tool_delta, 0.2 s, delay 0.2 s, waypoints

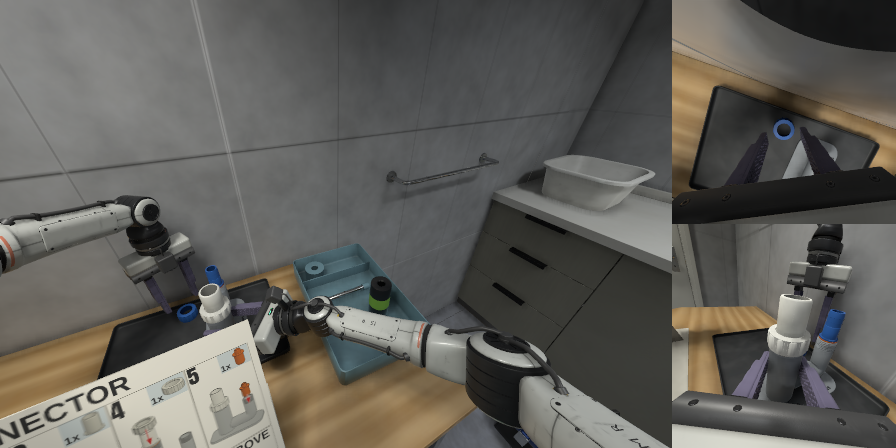R -271 492 354, -94 31 16, 17 0 99, 51. L -401 495 428, 0 100 0, 58 0 81, 58. Base. Camera 567, 0 53 85, 100 0 0

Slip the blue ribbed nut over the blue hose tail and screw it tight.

R500501500500499500479 L500500544 B500500499
